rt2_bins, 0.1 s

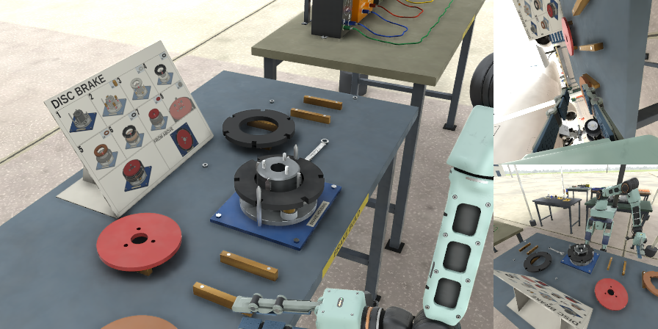R 565 442 92, 97 14 -20, -19 -3 -98, 33. Base. Camera 274 969 758, 41 -74 -53, -88 -47 -3

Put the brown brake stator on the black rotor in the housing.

0 129 145 128 128 129 128 191 128 128 128
